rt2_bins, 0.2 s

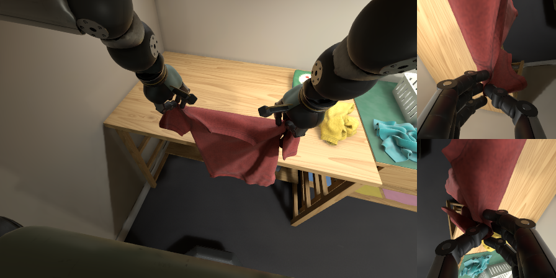R 484 -137 258, 46 -3 -89, 84 36 42, 0, tips 0 -6 143, 23 4 145, 0 12 148, -23 1 144. L 504 178 259, 46 -2 -89, -79 45 -42, 0, tips 0 6 143, 23 -5 145, 0 -11 147, -23 -4 145. Base. Head 10 52. Camera 128 13 601, 61 11 -79, 17 -99 0

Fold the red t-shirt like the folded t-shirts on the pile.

0 129 128 97 128 135 129 255 128 128 128 128 128 128 128 128 128 128 128 128 129 128 97 129 135 126 255 128 128 128 128 128 128 128 128 128 128 128 128 128 128 128 128 128
